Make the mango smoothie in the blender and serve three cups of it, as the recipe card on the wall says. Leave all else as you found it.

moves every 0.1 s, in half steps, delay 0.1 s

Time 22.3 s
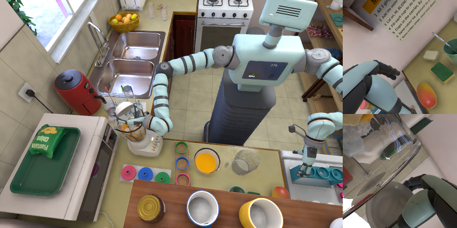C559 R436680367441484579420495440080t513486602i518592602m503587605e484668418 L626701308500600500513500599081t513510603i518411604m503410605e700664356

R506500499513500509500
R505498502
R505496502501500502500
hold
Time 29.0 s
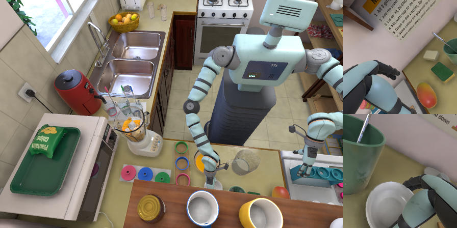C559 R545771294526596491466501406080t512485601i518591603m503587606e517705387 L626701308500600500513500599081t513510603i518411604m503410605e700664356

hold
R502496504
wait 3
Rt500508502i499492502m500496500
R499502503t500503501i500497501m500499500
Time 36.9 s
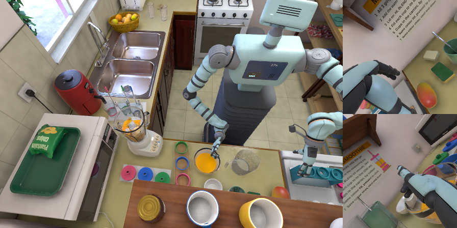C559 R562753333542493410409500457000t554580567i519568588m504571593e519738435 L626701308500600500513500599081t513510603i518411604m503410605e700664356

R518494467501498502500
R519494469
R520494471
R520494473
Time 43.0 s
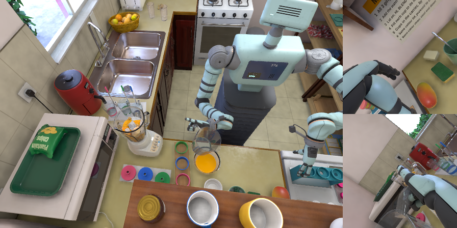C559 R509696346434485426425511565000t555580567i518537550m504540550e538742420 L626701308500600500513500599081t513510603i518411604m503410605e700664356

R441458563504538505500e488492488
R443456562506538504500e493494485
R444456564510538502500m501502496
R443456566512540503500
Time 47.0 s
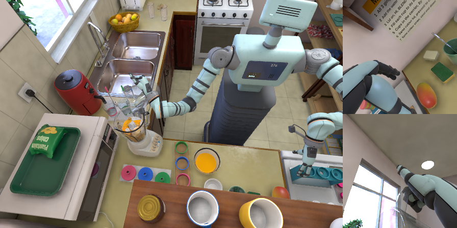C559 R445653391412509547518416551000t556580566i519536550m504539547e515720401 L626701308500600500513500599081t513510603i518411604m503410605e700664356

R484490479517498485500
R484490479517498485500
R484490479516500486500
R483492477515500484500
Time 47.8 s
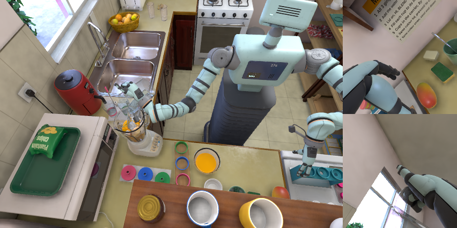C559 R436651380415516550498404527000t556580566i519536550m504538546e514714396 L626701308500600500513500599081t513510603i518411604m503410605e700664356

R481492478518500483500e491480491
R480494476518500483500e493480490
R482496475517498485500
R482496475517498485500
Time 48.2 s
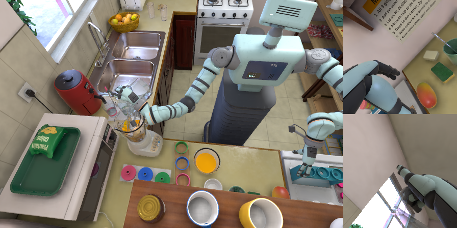C559 R431651375417519553486402513000t556580566i519536550m504538546e512710394 L626701308500600500513500599081t513510603i518411604m503410605e700664356

R482498475518498483500
R482500475518498483500
R483500477517500485500
R484500481516500486500
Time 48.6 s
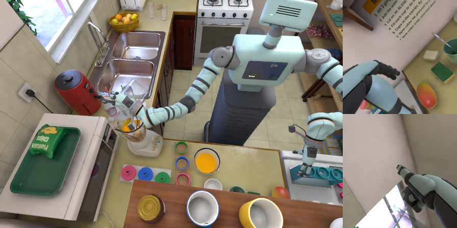C559 R426652368419521555474403499000t556580566i519536550m504538546e512705391 L626701308500600500513500599081t513510603i518411604m503410605e700664356

R490500487512498488500
R495498494507498492500
hold
hold
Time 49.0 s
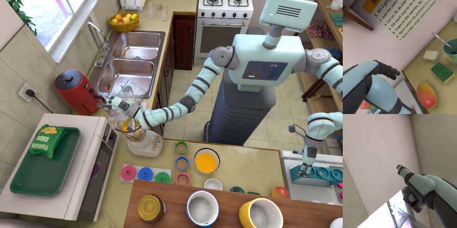C559 R423653366421522557467406492000t556580566i519536550m504538546e512702389 L626701308500600500513500599081t513510603i518411604m503410605e700664356

hold
hold
hold
hold
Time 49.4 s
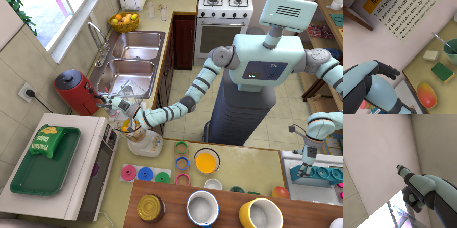C559 R423653366421522556467406492000t556580566i519536550m504538546e512702389 L626701308500600500513500599081t513510603i518411604m503410605e700664356

R503496503502500499500
hold
hold
hold
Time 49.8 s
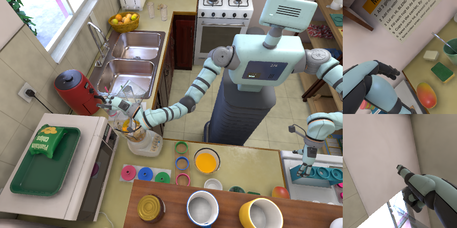C559 R423653366421522557467406491000t556580566i519536550m504538546e512702389 L626701308500600500513500599081t513510603i518411604m503410605e700664356

hold
hold
hold
R513492514492500506500
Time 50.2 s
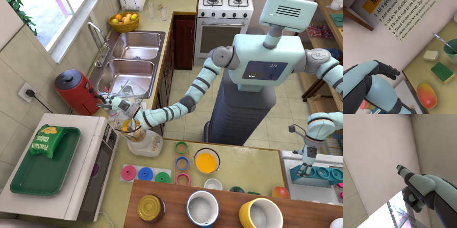C559 R423653366421522557467406491000t556580566i519536550m504538546e512702389 L626701308500600500513500599081t513510603i518411604m503410605e700664356

R526488528483500515500
R541488545472500524500
R553490561461502534500
R560494572454502539500
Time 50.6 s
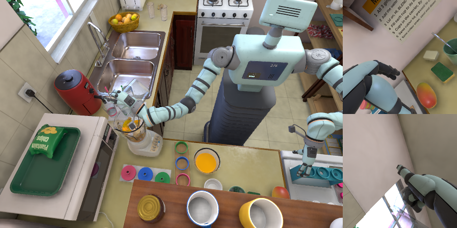C559 R429652372417520553481402507000t556580566i519536550m504538546e513707392 L626701308500600500513500599081t513510603i518411604m503410605e700664356

R563498574452502540500e503542536
R562504572452502540500
R562510572452502540500
R564516576452502540500
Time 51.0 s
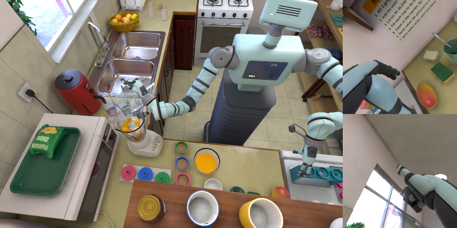C559 R442652388412512546510410542000t556580566i519536550m504538546e514717400 L626701308500600500513500599081t513510603i518411604m503410605e700664356

R567522577451502538500
R568526570452500535500e522536527
R565530554454496534500
R555530514456482529500
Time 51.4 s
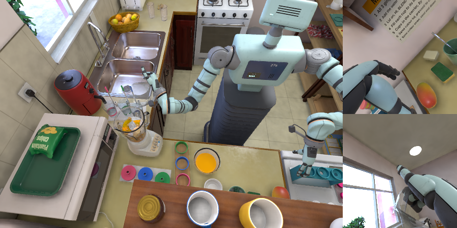C559 R456658403409502542531436571000t556580566i519536549m504538546e518727407 L626701308500600500513500599081t513510603i518411604m503410605e700664356

R545528474458470524500
R545530450461462520500
R549534440463456515500
R554540435466452512500
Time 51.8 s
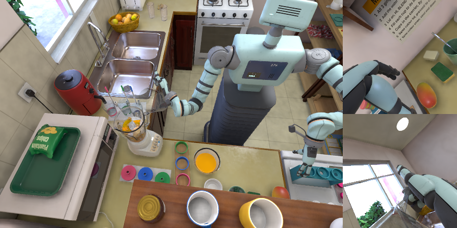C559 R466666395402495518519466592000t556580566i519536549m504538546e526732408 L626701308500600500513500599081t513510603i518411604m503410605e700664356

R558544435468450508500e536524516
R561544436470450503500e532522521
R559542437474452501500e525518521
R561542436478454499500e515514522
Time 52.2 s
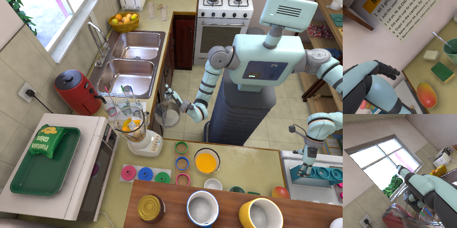C559 R479676379402490482483489598000t556580566i519536549m504538546e534737412 L626701308500600500513500599081t513510603i518411604m503410605e700664356

R562544434480456496500e509512520
R562542429482456495500
R562540429485456496500
R564540433489458494500
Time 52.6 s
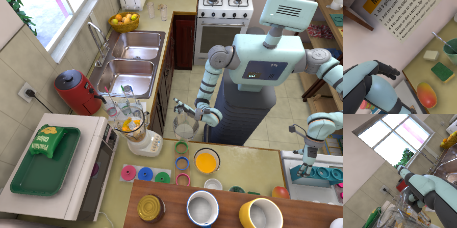C559 R493686362413486452451504587000t556580566i519536549m504538546e537740416 L626701308500600500513500599081t513510603i518411604m503410605e700664356

R564540437491460495500
R566538438493460494500
R568538438495460494500
R572540436496460495500
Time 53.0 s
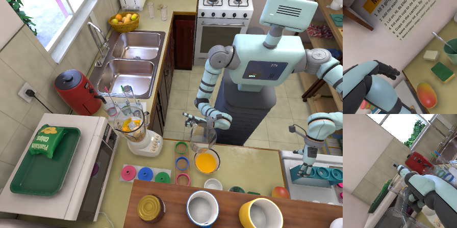C559 R508695347431485429428512568000t556580566i519536549m504538546e537741419 L626701308500600500513500599081t513510603i518411604m503410605e700664356

R574540437496460495500e472488491
R573542444497460497500e467486491
R574548450498460496500
R576550454498460496500
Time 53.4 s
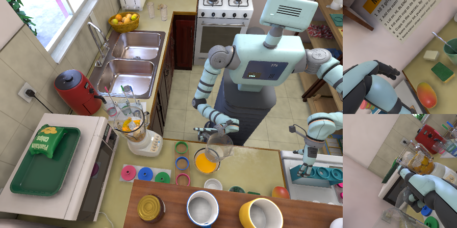C559 R526706333454483413411516544000t556580566i519536549m504538546e533739417 L626701308500600500513500599081t513510603i518411604m503410605e700664356

R576548456499460498500
R578550459502462499500
R577550462502462499500
R571550467503462503500
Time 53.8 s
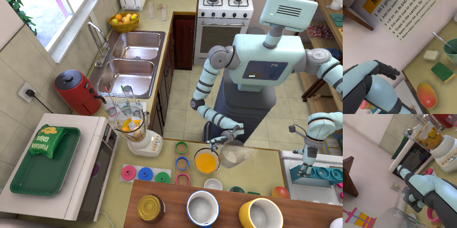C559 R544718323480483404403517517000t556580566i519536549m504538546e530737414 L626701308500600500513500599081t513510603i518411604m503410605e700664356

R562548476503462505500e477482484
R559548484503464507500e478484486
R558550486503464507500
R559550486504464509500
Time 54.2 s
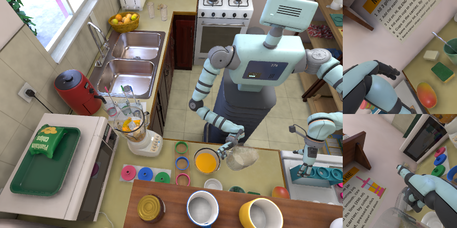C559 R560729317507484402401513491000t556580566i519536549m504538546e527734411 L626701308500600500513500599081t513510603i518411604m503410605e700664356

R561548485506464508500
R554546488505470506500
R540542492503478505500
R521536497502488504500
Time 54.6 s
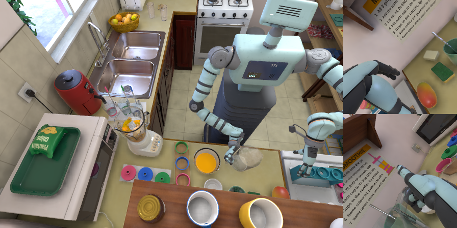C559 R573741314531487406406509468000t556580566i519536549m504538546e527732408 L626701308500600500513500599081t513510603i518411604m503410605e700664356

R506530499
R501520502502498499500
R499512503
hold
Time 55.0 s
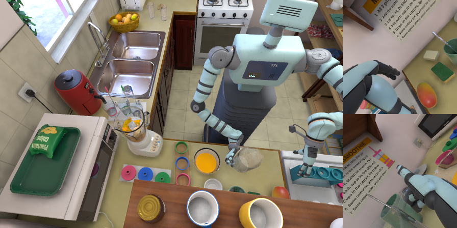C559 R575747314534487407407508465000t556580566i519536549m504538546e529733407 L626701308500600500513500599081t513510603i518411604m503410605e700664356

hold
hold
R501498502499500503500i500501499m500500499
Ri500502516m500499517
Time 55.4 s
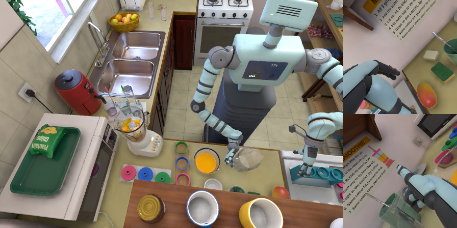C559 R575748314534488407407509464000t556580566i519537549m504538546e529733407 L626701308500600500513500599081t513510603i518411604m503410605e700664356

Ri500518534m500514538
Ri501526534m500532544
Ri501532524
Ri501525509
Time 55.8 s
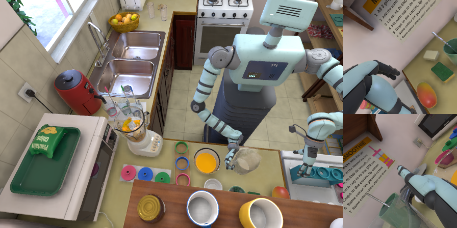C559 R575748314535488407407508464000t554580567i519553583m504554587e530733407 L626701308500600500513500599081t513510603i518411604m503410605e700664356

Ri501512503m500510503
Ri500502500
hold
hold
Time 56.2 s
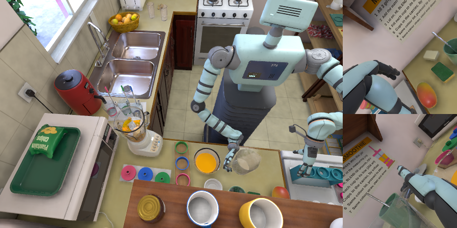C559 R575748314535488407407508464000t554580567i520569588m504570593e530733407 L626701308500600500513500599081t513510603i518411604m503410605e700664356

Ri500499500
Ri500499500
R496498502
hold
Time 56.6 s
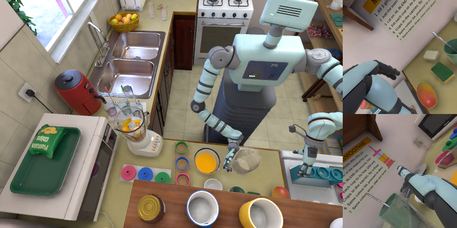C559 R575748314535488407407508464000t554580567i519568588m504570593e530733407 L626701308500600500513500599081t513510603i518411604m503410605e700664356

R498498501
hold
R501496502
R499496503 L501496502
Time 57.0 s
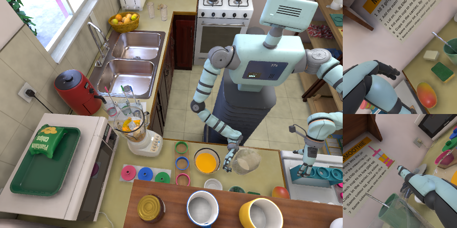C559 R574748314535488407407508464000t554580567i519568588m504570593e529733407 L626701308500600500513500599081t513510603i518411604m503410605e700664356

R495496503 L501488497499500507500
R489498505 L503476492497502517500
R482500508e483494501 L505452487494504529500
R475502512e478492504 L507432481492506539500
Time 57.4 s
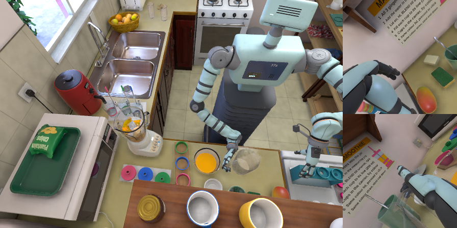C559 R573748314535488407407508464000t554580567i519568588m504570593e528733408 L626698306491600498514503599081t513510603i518411604m503410605e702665357

R472502520 L507426477489506543500
R471502529 L507428477488504541500
R472502535 L505448482490502531500
R476502538 L504472489493502519500
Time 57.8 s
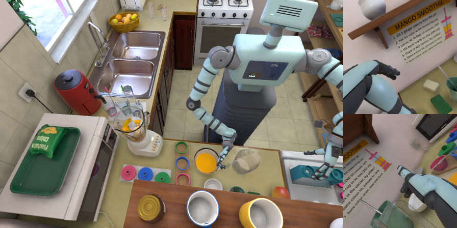C559 R567749319535488407407508464000t554580567i519568588m504570593e523732411 L627682301461592492515515598081t513510603i518411604m503410605e710666361

R484498541500496500500 L502488495
R493490543498490501500 L500496500499500503500
R509474544494476505500
R526460547491462509500
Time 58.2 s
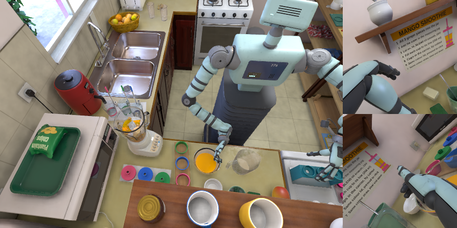C559 R564748328540488409409506459000t554580567i519568588m504570593e516731418 L627680299456589490514518597081t513510603i518411604m503410605e712668362

R545448554490450511500
R565440558490440511500e443442491
R579442560490436511500e454440477
R584450558489438514500
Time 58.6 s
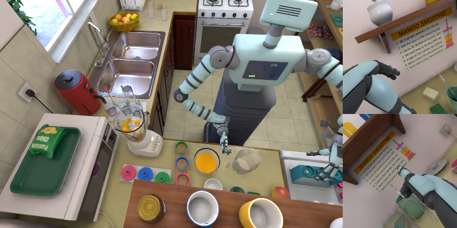C559 R577737340573487433432496427000t554580567i519568588m504570593e504722420 L627680299456589490514518597081t513510603i518411604m503410605e712668362

R581460546491444513500
R573468534492452510500
R552480522494466507500
R533488513498478505500
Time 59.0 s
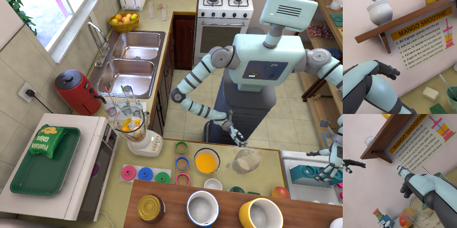C559 R594730350593491465464486408000t554580567i519568588m504570593e500713413 L627680299456589490514518597081t513510603i518411604m503410605e712668362

R517492508
hold
hold
hold
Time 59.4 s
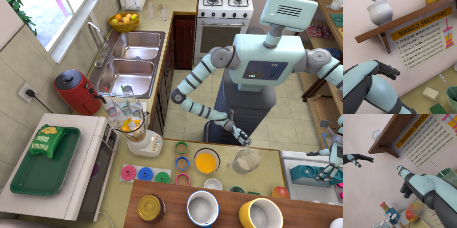C559 R597729352596492472471486405000t554580567i519568588m504570593e500712411 L627680299456589490514518597081t513510603i518411604m503410605e712668362

R500498500498500501500
hold
L502494504
hold
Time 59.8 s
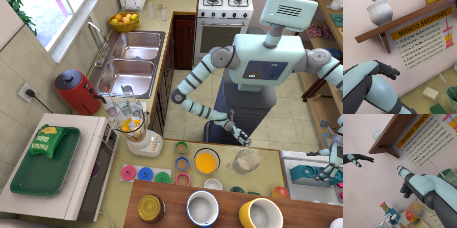C559 R597729351596493472471485405000t554580567i519568588m504570593e500712410 L627680299456589490514518597081t513510603i518411604m503410605e712668362

hold
hold
B500499497
B502494489
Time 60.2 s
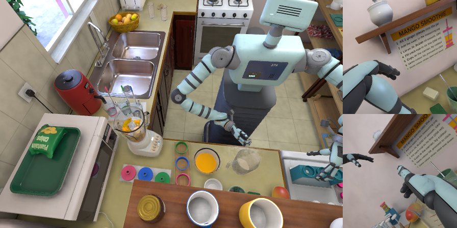C559 R597729351596493472471485405000t554580567i519568588m504570593e500712410 L627680299456589490515518597081t513510603i518411604m503410605e712668362

B504488477
R492498502 B505482464
B506476453
B508471444
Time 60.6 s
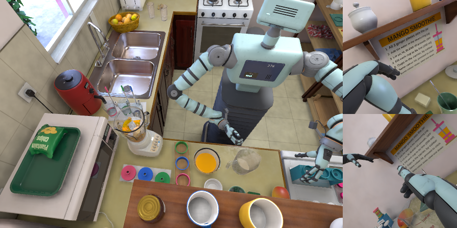C559 R584729352593493464463485408000t554580567i519568588m504570593e493711418 L610680298455589494523518596081t513510603i518411604m503410605e701668354

B509467437
B509465431
L502496506 B509463427
B510462425
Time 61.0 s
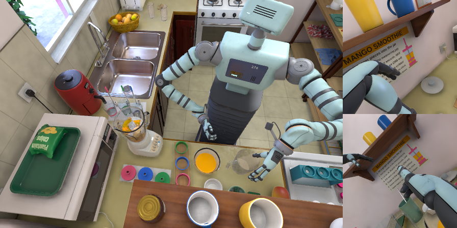C559 R550729359584493446445485418000t554580567i519568588m504570593e476711440 L564680300455589503542518589081t513510603i518411604m503410605e668668338

B510462426
B509464429
B508467435
B508470442
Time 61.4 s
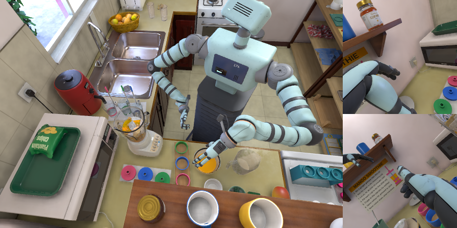C559 R516729375570492429428485432000t554580567i519568588m504570593e462711470 L517680314457589513561518578081t513510603i518411604m503410605e627668328

B507474450
B505480460
B504486471
B503492484
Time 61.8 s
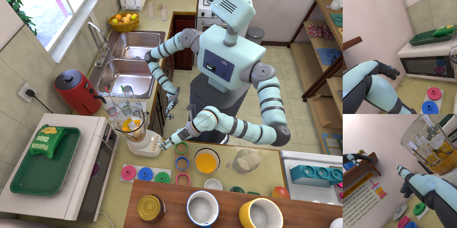C559 R497729389559492419419485443000t554580567i519568588m504570593e457712493 L488680329460589519571518568081t513510603i518411604m503410605e597668326

B502496492
B506495486
B513489470
B520482454
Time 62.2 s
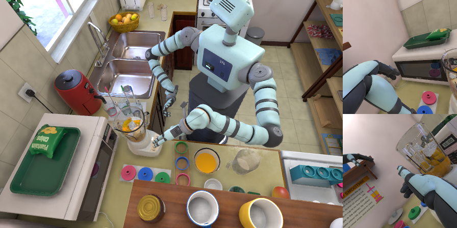C559 R492729392555493417417484447000t554580567i519568588m504570593e456712499 L482679333460589521574518565081t513510603i518411604m503410605e588668326

B524477443
B526475438
B526476440
B522480449
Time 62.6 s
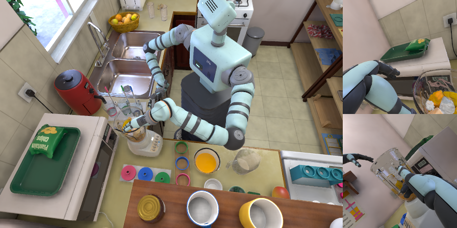C559 R466729407539493408409485462000t554580567i519568588m504570593e452711517 L445680350465589528584517551081t513510603i518411604m503410605e553668324

B516486462
B509492479
hold
hold
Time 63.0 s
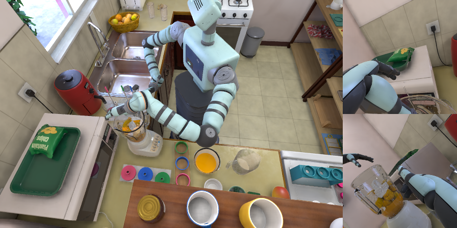C559 R455729417530492405405485471000t554580567i519568588m504570593e451712530 L428680363468589531589518542081t513510603i518411604m503410605e529667326

hold
hold
hold
hold
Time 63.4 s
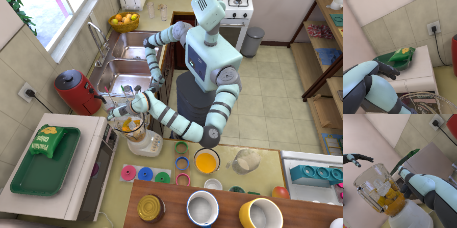C559 R456729416530493405405485471000t554580567i519568588m504570593e451711529 L430680361467589531589518542081t513510603i518411604m503410605e529668326

hold
hold
hold
hold
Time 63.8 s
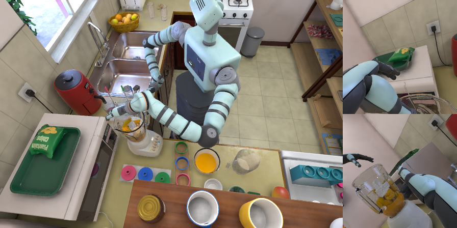C559 R456729416530492405405485471000t554580567i519568588m504570593e451711529 L429680362467589531589518542081t513510603i518411604m503410605e528668326

E508500
E532499
E564498
E593498
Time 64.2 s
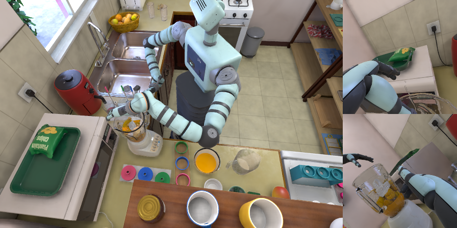C559 R456729416530493405405485471000t554580567i519568588m504570593e451711529 L429680362467589531589518542081t513510603i518411604m503410605e528668326

E607498
E602498
E579498
hold
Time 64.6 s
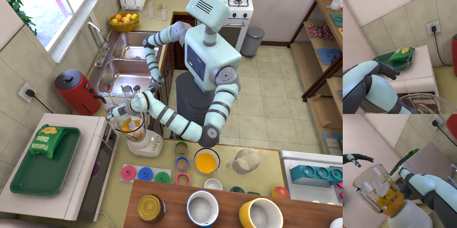C559 R456729416530493405405485471000t554580567i519568588m504570593e451711529 L429680362467589531589518542081t513510603i518411604m503410605e529668326

hold
hold
hold
hold
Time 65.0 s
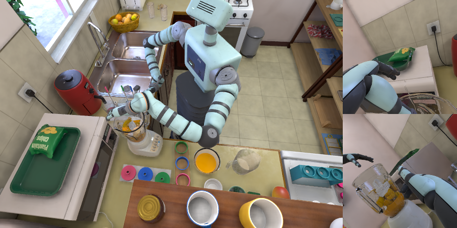C559 R456729416530493405405485471000t554580567i519568588m504570593e451711529 L429680362467589531589518542081t513510603i518411604m503410605e528668326

hold
hold
L506502494500498500500t500496501i500504501m500504500
L510508482499496499500t500490501i500510501m500510500
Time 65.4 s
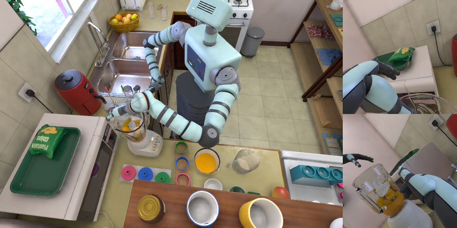C559 R456729416530493405405485471000t554580567i519568588m504570593e451711529 L429680362467589531589518543081t513510603i518411604m503411605e528668326

L515516465499492496500t500496501i500504501m500502500
L521524448500486494500t500484503i500510502m500506501
L527534433499482493500t500497500i500503500m500503500
L532542422497482492500i500503499
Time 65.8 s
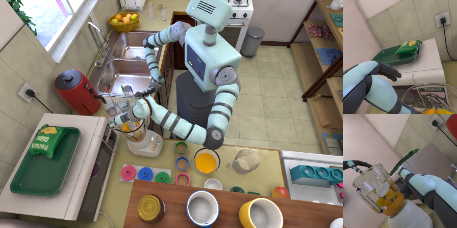C559 R456729416530493405405485471000t554580567i519568588m504570593e451711529 L433685352468590528586515549068t513499606i518421607m503417606e533669324

L536548412497480492500m500504499
L539554409499478490500i500498500m500501500
L542558409499476490500t500486500i500510501m500507500
L542560409497476489500t500499500i500501500m500501500
